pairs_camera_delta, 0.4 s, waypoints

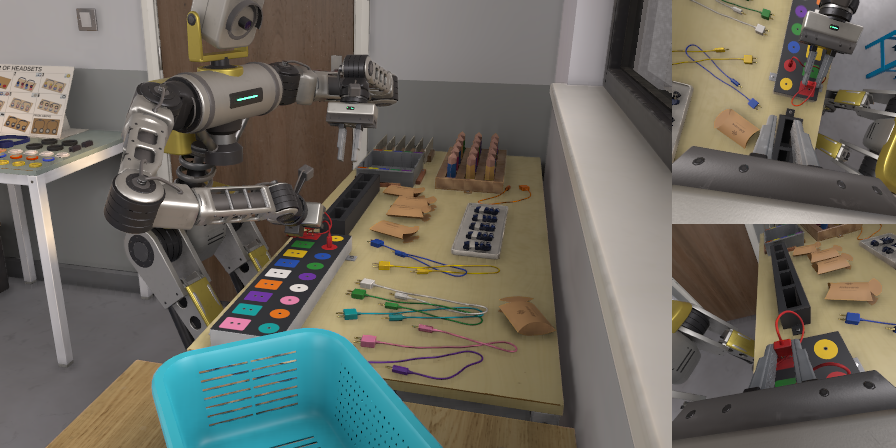R -61 -2 1464, 23 20 95, 97 9 -25, 22. L 27 -156 1511, -11 99 -7, -96 -9 25, 22. Base. Camera 1320, 0 -94 -34

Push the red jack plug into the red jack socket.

R: position x=+0 y=+9 z=+6 rotation rx=-0.1 ry=+0.1 rz=+0.0 grip=-22 | L: position x=+0 y=+0 z=+0
